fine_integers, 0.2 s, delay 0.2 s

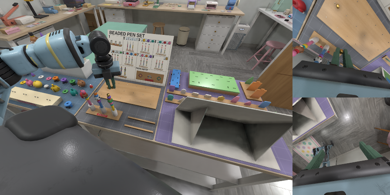R 390 -467 352, 0 0 -100, 0 -100 0, 110. L 468 400 126, -1 0 -100, 68 -73 -1, 12. Base. Head 30 48. Camera 184 39 514, 58 33 -74, 50 -87 0
38973,-46719,35185,-31403,-3,10,11000,46797,40014,12577,-29188,-11474,69,1175,0,0,0,5212,8390

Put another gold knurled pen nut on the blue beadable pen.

38953,-46714,35205,-31408,-4,5,11000,43747,40640,15983,-21748,-22484,62,917,3,8,1,5188,8386
